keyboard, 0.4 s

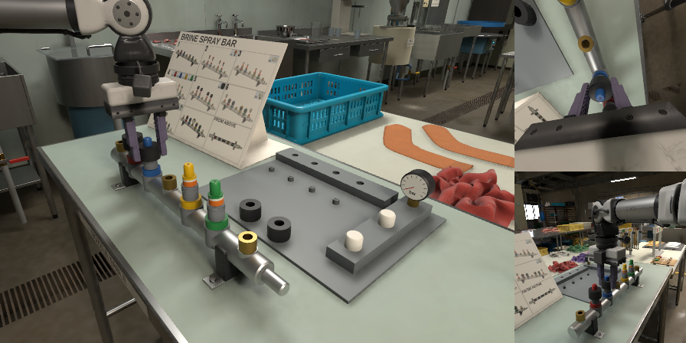R -191 242 564, 0 100 0, -83 0 -56, 37. Base. Camera 351, 0 45 89, 100 -1 0

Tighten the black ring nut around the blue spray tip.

> s1 e51 x13
